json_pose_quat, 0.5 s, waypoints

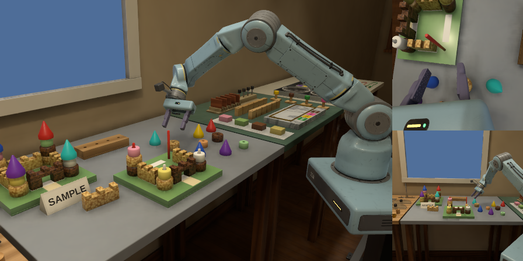R 663 -134 108, 30 63 -72, 90 -43 -1, 55. Camera 609 892 439, -4 -94 -33, -100 4 1
{"arm": {"position": [0.663, -0.134, 0.108], "rotation": [0.202, -0.786, -0.493, -0.315], "gripper": 0.055}}

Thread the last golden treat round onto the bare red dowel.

{"arm": {"position": [0.667, -0.182, 0.072], "rotation": [0.177, -0.727, -0.635, -0.193], "gripper": 0.054}}
